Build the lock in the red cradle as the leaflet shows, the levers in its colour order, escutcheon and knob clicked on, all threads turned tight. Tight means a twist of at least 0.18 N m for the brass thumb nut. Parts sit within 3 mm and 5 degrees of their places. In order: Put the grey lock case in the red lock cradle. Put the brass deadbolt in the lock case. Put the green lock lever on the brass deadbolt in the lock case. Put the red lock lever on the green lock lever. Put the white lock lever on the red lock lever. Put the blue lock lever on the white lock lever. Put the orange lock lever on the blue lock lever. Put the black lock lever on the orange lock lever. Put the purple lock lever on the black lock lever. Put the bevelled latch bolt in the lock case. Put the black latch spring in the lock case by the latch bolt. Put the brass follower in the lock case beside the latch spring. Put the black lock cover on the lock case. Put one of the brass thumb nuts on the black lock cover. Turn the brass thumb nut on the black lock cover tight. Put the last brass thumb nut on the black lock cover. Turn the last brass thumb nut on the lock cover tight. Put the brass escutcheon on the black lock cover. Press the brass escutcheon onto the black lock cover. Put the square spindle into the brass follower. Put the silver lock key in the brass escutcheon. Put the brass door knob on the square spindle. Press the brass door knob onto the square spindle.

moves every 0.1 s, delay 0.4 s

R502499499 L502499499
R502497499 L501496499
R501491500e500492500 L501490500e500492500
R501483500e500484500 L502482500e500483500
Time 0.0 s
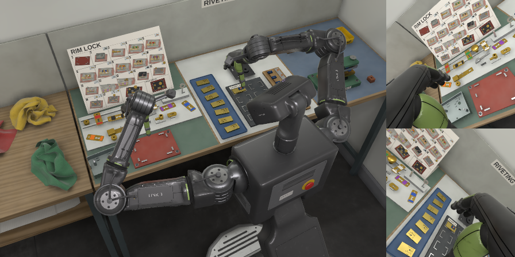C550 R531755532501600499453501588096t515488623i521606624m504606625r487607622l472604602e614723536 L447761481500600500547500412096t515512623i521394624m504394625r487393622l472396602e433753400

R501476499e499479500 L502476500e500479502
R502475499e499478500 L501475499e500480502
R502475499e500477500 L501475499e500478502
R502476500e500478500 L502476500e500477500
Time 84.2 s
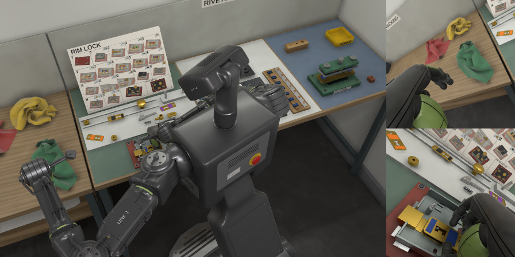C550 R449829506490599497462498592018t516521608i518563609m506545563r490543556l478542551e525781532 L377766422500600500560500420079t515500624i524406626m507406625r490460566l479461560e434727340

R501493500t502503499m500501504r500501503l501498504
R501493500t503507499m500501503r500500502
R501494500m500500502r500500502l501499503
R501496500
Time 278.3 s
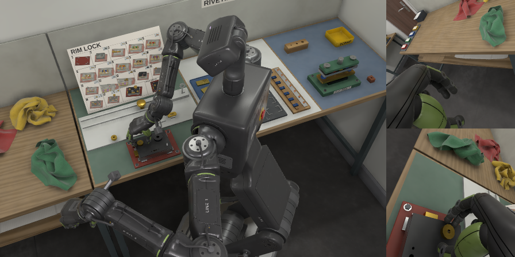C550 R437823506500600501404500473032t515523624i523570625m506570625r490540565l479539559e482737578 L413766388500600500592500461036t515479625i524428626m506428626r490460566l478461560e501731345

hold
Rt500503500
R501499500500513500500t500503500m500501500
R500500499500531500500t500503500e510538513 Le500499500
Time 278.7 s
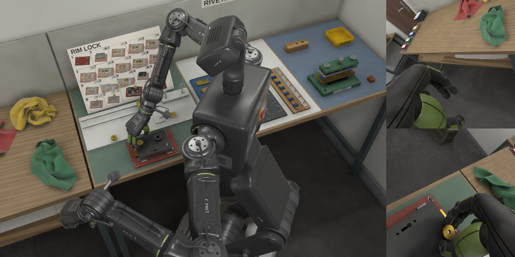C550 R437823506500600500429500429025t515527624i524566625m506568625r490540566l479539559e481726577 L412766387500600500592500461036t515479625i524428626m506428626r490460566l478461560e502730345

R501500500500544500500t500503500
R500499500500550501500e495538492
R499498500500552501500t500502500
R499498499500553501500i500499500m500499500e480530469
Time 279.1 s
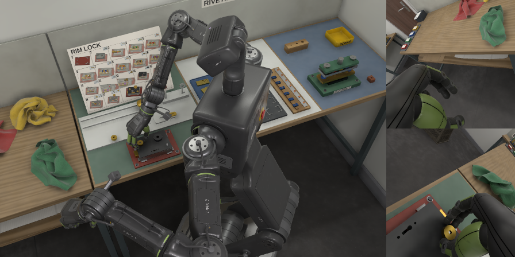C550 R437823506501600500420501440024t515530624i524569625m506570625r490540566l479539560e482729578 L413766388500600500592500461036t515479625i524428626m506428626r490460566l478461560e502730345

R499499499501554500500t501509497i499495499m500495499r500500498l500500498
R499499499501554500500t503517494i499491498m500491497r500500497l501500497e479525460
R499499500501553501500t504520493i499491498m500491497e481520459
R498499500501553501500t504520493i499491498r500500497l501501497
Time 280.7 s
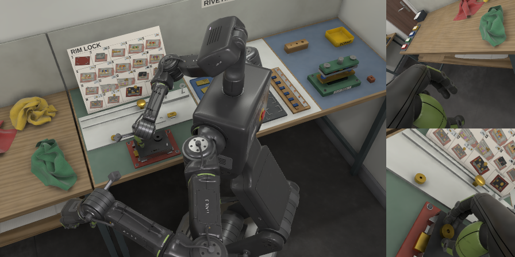C550 R437823506501600500468500595020t512531624i523566625m506566624r490540560l479540554e472761552 L413766387500600500592500461036t515479625i524428626m506428626r490460566l478461560e502730345

R502499500499452500500
R503498500500451500500t501496501m500500501r500500502l500500502e511474531
R503499500500451500500t502495501i500501500m500502501l501499504
R502499500499452500500t503496501e518476531
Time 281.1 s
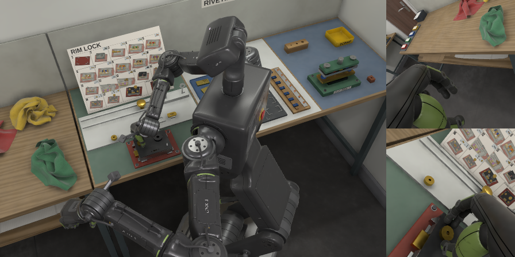C550 R437823506500600500436500577026t512528623i523570625m506569624r490540560l478540554e473756559 L412766388500600500592500461036t515479625i524428626m506428626r490460566l478461560e502730345

R502499501499452500500r500500502
R501499502500451500500t501499500r500500502l500500502e515471521
R502499501500451500500m500501500r500500502
R501498501499453499500r500500502e499458499
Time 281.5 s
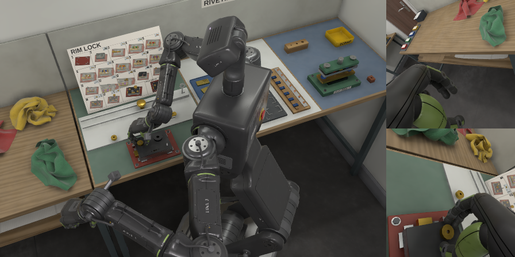C550 R437823506500600500401500513031t514524624i523570625m506570625r490540562l479539557e479745573 L413766388500600500592500461036t515479625i524428626m506428626r490460566l478461560e502730345

R501499501499458499500r500500502 Le499503500
R500499500499462500500
R499498501499474500500
hold
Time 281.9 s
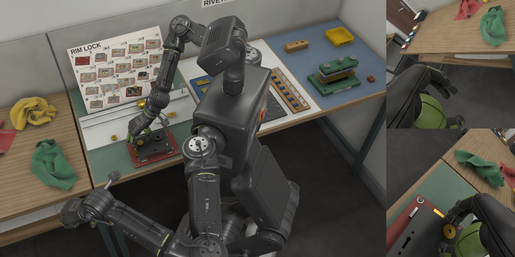C550 R438823507501600501418501443033t515523624i523570625m506571625r490540564l479539559e482730579 L413766388500600500592500461036t515479625i524428626m506428626r490460566l478461560e502730345

R501498501
hold
hold
R501500500
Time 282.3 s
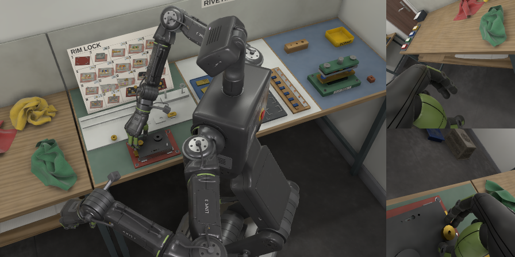C550 R437823507500600500446501416033t515523624i523570625m506571625r490540566l479539559e476716567 L412766387500600500592500461036t515479625i524428626m506428626r490460566l478461560e501731345

R500502500t500502500m500499500
R500502500t500504500i500497500m500496500
hold
Rt500504500m500496500
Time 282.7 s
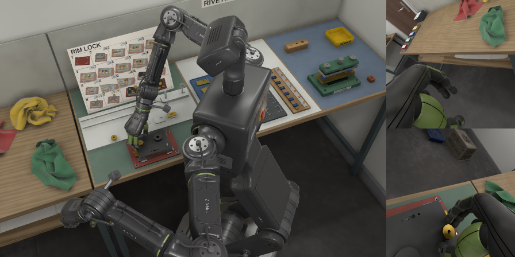C550 R437823507501600500445500416033t515523624i523570625m506571625r490540566l479539559e477716568 L413766388500600500592500461036t515479625i524428626m506428626r490460566l478461560e501731345

Rt500504500i500497500m500496500
Ri500497500m500499500
Rt500503500i500497500m500501500
Rt500503500i500497500
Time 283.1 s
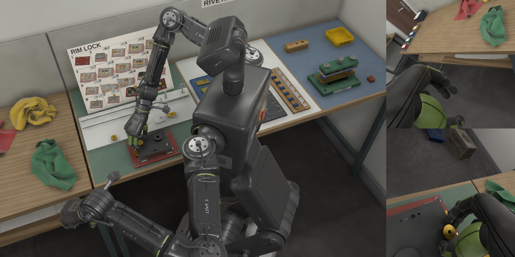C550 R437824507501600500445500416026t515527624i523568625m506568625r490540566l479539559e476717567 L412766388500600500592500461036t515479625i524428626m506428626r490460566l478461560e501731345

Rt500503500i500496500
R501499500500505500500t500499500i500501500m500499500
R501499500500511500500t501506498i500498499m500496499r500501499l500500499
R502499500500515501500t501511496i499496498m500494498r500500497l500500497
R501499500500517501500t501510497i499496499l501500497
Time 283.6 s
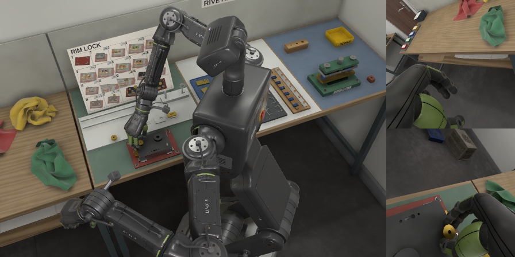C550 R437824507501600500445500416021t515531624i524565625m506568625r490540566l479539559e476717567 L412766388500600500592500461036t515479625i524428626m506428626r490460566l478461560e501731345

R501499500500517500500t501510497i499495499m500494498r500500497
R501499500500517500500t502512497i499494499m500493498r500500497l501501498
R501499500500517501500l500500498
R501499501500517501500t502513496i499494498m499492497r499500497l500500498
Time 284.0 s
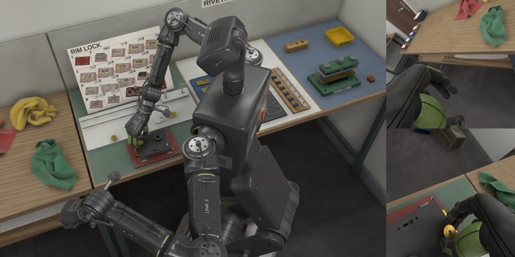C550 R437824507500600500431500427018t515532623i524564625m506567625r491540564l479539557e480723574 L412766388500600500592500461036t515479625i524428626m506428626r490460566l478461560e501731345

R501499501500516500500r499500497l500500498
R500499501500516500500t501514496i499493498l500501498
R500499501500517501500e497510496
R500498501500517501500r500501498l500501498
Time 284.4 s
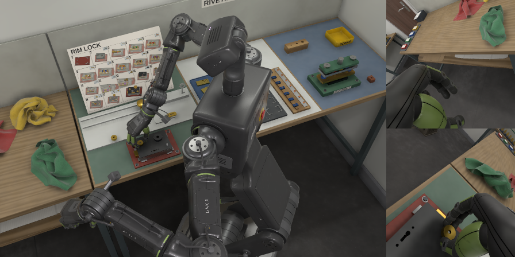C550 R437824507500600500415500448018t515532624i523564625m507566625r491540561l479539555e484735580 L412766388500600500592500461036t515479625i524428626m506428626r490460566l478461560e501731345

R501499501500516500500t501516495i499492498m500492497
R500499501500516500500t501518494i499491498m500491497r500501499l500501499
R500499501500517500500t501520493i499490497m500490496r500502499l500501499
R500499501501517500500
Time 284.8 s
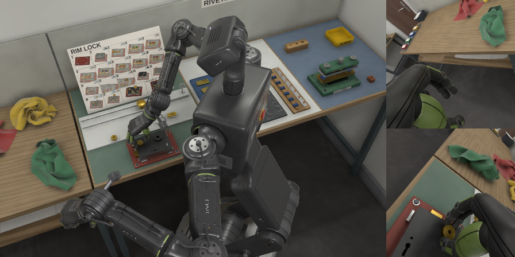C550 R437824506500600500404500471017t515532624i524564625m506566625r490540558l479540553e484741580 L413766388500600500592500461036t515479625i524428626m506428626r490460566l478461560e501731345

R500499501501517500500
R500499501500517500500i498491497r500501499
R500499501500517500500e492507489
R500499501500516501500
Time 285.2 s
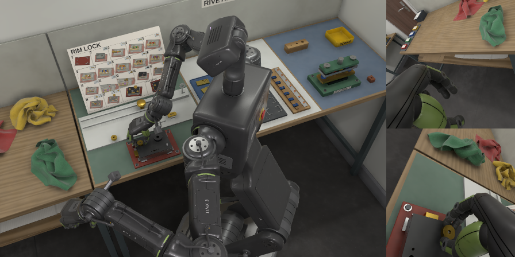C550 R437824506500600500400500499017t515533624i524563625m506565625r490542556l478542551e482747577 L413766388500600500592500461036t515479625i524428626m506428626r490460566l478461560e501731345

R501499501501511501500
R501499501501505500500
hold
hold
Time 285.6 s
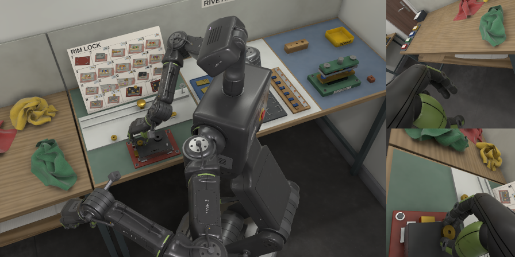C550 R437824506500600499403500524017t515532624i524562625m506565625r490543556l478542551e479751572 L413766387500600500592500461036t515479625i524428626m506428626r490460566l478461560e501731345

R500499502500506500500
R500499502500512500500
R500499501500515500500
R500499501500515500500e493505488
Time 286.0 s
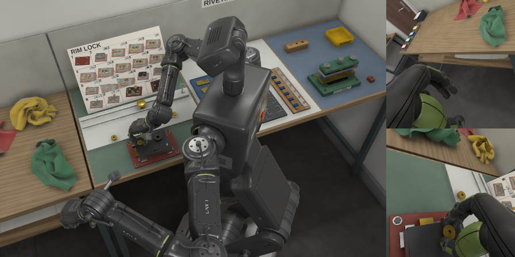C550 R437824506500600500404500529017t515532624i524563625m506565625r490543556l478542551e479752571 L412766388500600500592500461036t515479625i524428626m506428626r490460566l478461560e501731345

R500499502500515500500
R500499502500514500500
R500499502500509500500
hold
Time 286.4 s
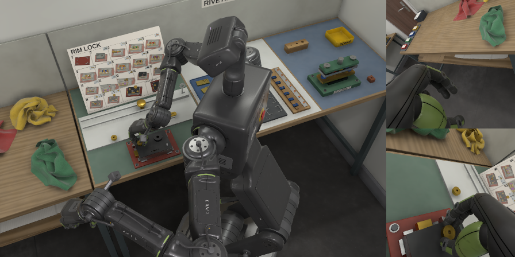C550 R437824506500600500411500545017t515532624i524562625m506565625r490543556l478542551e478755568 L413766387500600500592500461036t515479625i524428626m506428626r490460566l478461560e501731345

R501499502t502521492m500491497
hold
R501499502501501500500
R500499502501506500500
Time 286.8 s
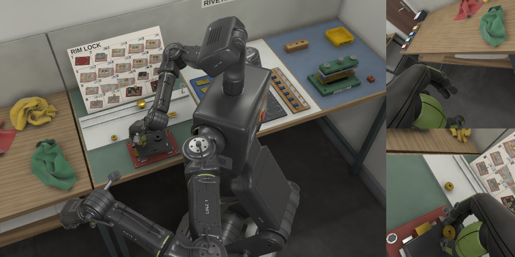C550 R437824506500600499420501559017t515532624i524562625m506565625r490543556l478542551e476757564 L413766387500600500592500461036t515479625i524428626m506428626r490460566l478461560e501731345

R500499502500512500500
R500499502500515500500
R500499502500515500500e496506488
R500499502500515500500
R500499502500514500500
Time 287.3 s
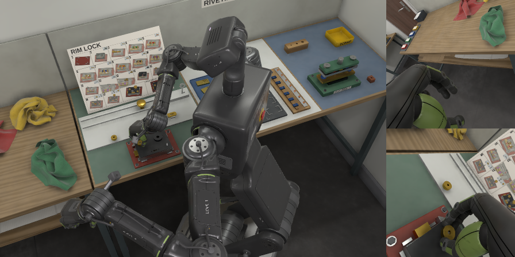C550 R436824506500600500424500565017t515532624i524562625m506565625r490543556l478542551e475758563 L413766388500600500592500461036t515479625i524428626m506428626r490460566l478461560e501731345

R500499502500509500500
hold
R501499502
hold
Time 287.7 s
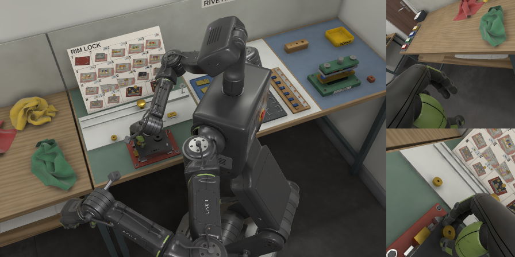C550 R436824506501600500442500582017t514532624i524562625m506565625r490543556l478542551e474762558 L413766388500600500592500461036t515479625i524428626m506428626r490460566l478461560e501731345

R501499502500501500500
R500499502500507500500
R500499502500513500500e496502490
R500499502501515500500e494498489
R500499502501515500500t503522492e493495489
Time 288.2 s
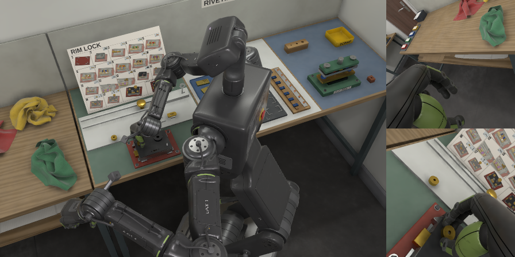C550 R436824506500600500446501584017t514532624i524562625m506565625r490543556l478542551e474763557 L413766388500600500592500461036t515479625i524428626m506428626r490460566l478461560e501731345

R501499502500510500500
hold
hold
Rt503517494i498494498m500493497
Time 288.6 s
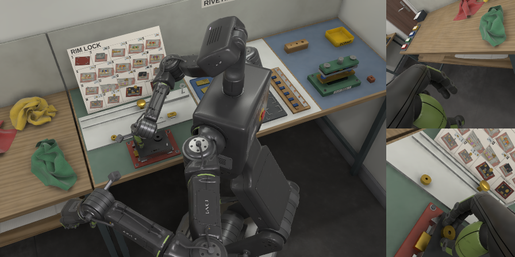C550 R436824506501600500462500592017t514532624i524562625m506565625r490543556l478542551e473763554 L413766387500600500592500461036t515479625i524428626m506428626r490460566l478461560e501731345

R500499502500500500500t501506498i499498499m500498499
R500498502t500499500i500501500m500501500
R501496502500496500500t500497500i501503500m500504500
R501497501500479500500t500496500i501505500m500506500e500487512
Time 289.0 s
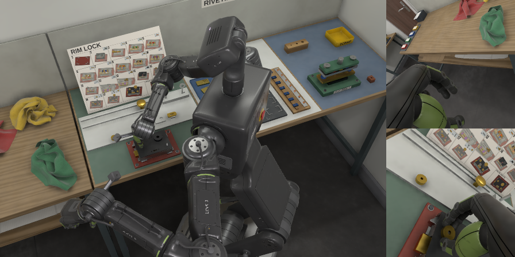C550 R436824506500600500468500595017t515532624i524562625m506565625r490543556l478542551e472762552 L412766388500600500592500461036t515479625i524428626m506428626r490460566l478461560e501731345

R502499500500461500500t500494499i500507500r500498504l500499504
R503499500500453500500t500494500r500499503l500499503e507475530
R503499501500451500500r500498507l501498506
R502499501499451500500t500499501i500501501r500499504l500500503
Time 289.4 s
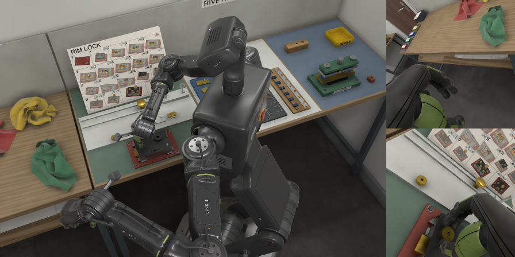C550 R436823506500600500455500590024t515527624i524565625m506568625r490543556l478542551e472760555 L412766388500600500592500461036t515479625i524428626m506428626r490460566l478461560e501731345

R502499500499451499500l500500503e517475532
R502499500500452500500r500500502l500500502
R502499500500452500500r500500502e516472524
R502499501499451499500r500500502
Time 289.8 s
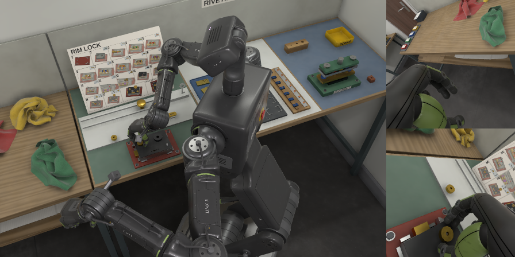C550 R436823507500600500407500537034t515522624i524570625m506571625r490541562l478540556e477750569 L412766388500600500592500461036t515479625i524428626m506428626r490460566l478461560e501731345

R501499501499455499500i500501500r500500502l501500501e505464507
R501498501499472500500r500500502
hold
R501499500499499500500l500499501
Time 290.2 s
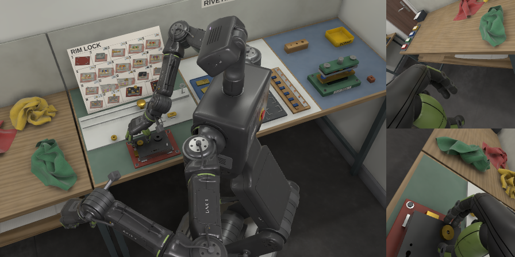C550 R437823507501600501407501465033t515523625i524570626m506571625r490540564l478540558e483737579 L412766388500600500592500461036t515479625i524428626m506428626r490460566l478461560e501731345

hold
hold
R500500501
R500501501t500507500i500494500m500496501
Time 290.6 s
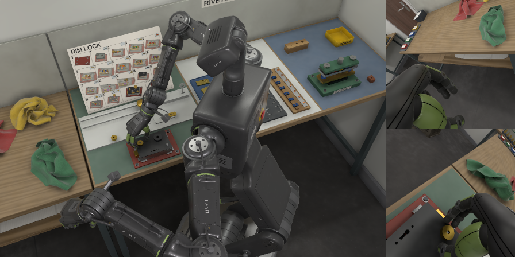C550 R437823507501600501418501442034t515523625i524571626m506571625r490540566l479540559e483731579 L412766388500600500592500461036t515479625i524428626m506428626r490460566l478461560e501731345

R501501500
Ri500494499m500495500
Rt500506500i500494500m500494500
Rt500505500i500494500m500494500
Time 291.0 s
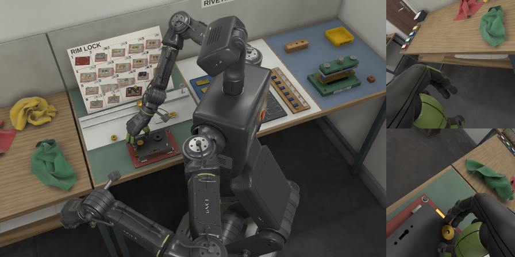C550 R437823507500600500418500443033t515523625i524571626m506571625r490540566l479539560e483731579 L413766388500600500592500461036t515479625i524428626m506428626r490460566l478461560e501731345

Rt500501499i499500500m500495500
Rt501507498i499497499m500497499
Rt502516495i498493498m500494497r500500498l500501498
R502500501500501500500t503524492i498489496m500491495r500500497l501500497
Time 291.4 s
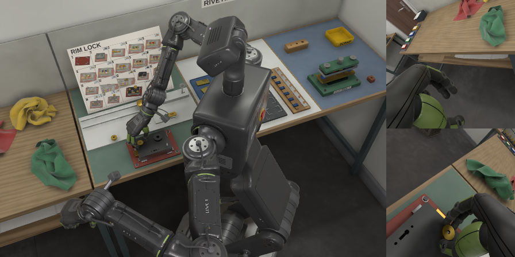C550 R437823507501600500418500443020t515529625i524564626m506565626r490540566l479539560e483732579 L412766388500600500592500461036t515479625i524428626m506428626r490460566l478461560e501731345

R502499501500507500500t503524491i498489496m499490495l501501497
R501499500500514500500t502524492i498488496m499489495r500500497l501501497
R501499501500516501500m499488495r500500497
R501499501500517501500t502519494i499490497m500490496l500500498e499513498
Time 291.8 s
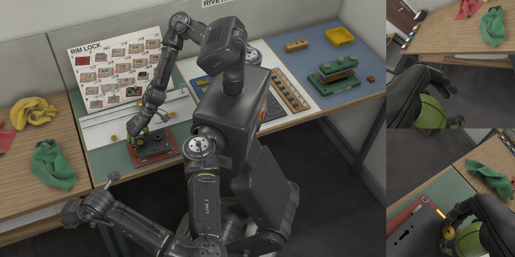C550 R437824507501600500418500443018t515531624i523563626m506564626r490540564l479539558e483732579 L412766388500600500592500461036t515479625i524428626m506428626r490460566l478461560e501731345

R500499501500517500500t502516495i499491498m500491497r500500497l500500498
R500499501500517500500t502517494i499490497l500500498
R501499501500517500500t502516495i499492498r500501497l500501498
R501499501500516500500t502519494i498491497m500490496l500501498
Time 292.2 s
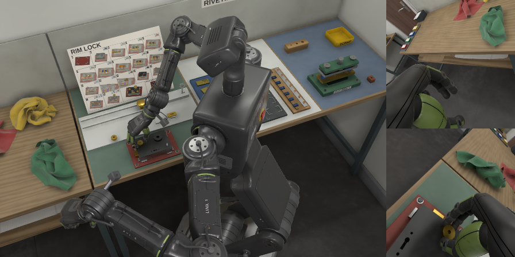C550 R437824507500600500408500460017t515532624i523563625m506565625r490540561l479540555e484737580 L413766388500600500592500461036t515479625i524428626m506428626r490460566l478461560e501731345

R500499501500516500500t502516495m500491497r499501498
R500499501501517500500r499501498l500501498
R500499501501517501500i499492498e491508488
R501499501500516501500t502519494i499491497m499490496r500501499
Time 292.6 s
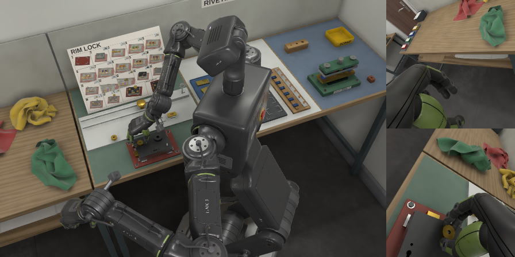C550 R437823506501600499401500485017t515531624i524563626m506565626r491541558l479541553e483742579 L413766388500600500592500461036t515479625i524428626m506428626r490460566l478461560e501730345

R501499501500509500500t504522493i498491497m499489495r500502499
Rt505524491i498490496m499487494
R501499502500501500500r500501500
Rt506524492m499488495
